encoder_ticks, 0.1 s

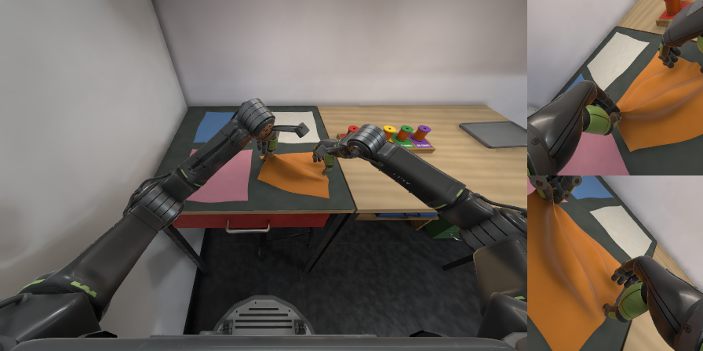R joints 55 47 -55 102 -133 68 -146, 558 -204 855, 5 1 -100, 97 24 5, 47, tips 15 16 124, 21 78 126, 4 78 125, -13 78 122, -28 80 109. L joints 60 6 -50 89 27 -92 40, 559 -27 909, 1 0 -100, -97 24 -1, 0, tips 16 -46 121, 16 -60 126, 4 -54 123, -12 -51 122, -27 -53 110. Torso joints 357. Base. Head 0 49. Camera 101 -2 1323, 66 0 -75, 0 -100 0
2676,2579,1419,3209,534,2822,385,47,15,16,124,21,78,126,4,78,125,-13,78,122,-28,80,109,2729,2116,1475,3061,2354,998,2504,0,16,-46,121,16,-60,126,4,-54,123,-12,-51,122,-27,-53,110,357,0,0,2048,2047,2602

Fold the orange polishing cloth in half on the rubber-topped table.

2668,2578,1416,3207,527,2813,387,50,15,14,124,21,80,126,4,79,125,-13,80,122,-28,81,109,2729,2116,1475,3061,2354,998,2504,0,19,-69,109,19,-38,117,4,-49,121,-12,-51,122,-27,-53,110,357,0,0,2048,2047,2602
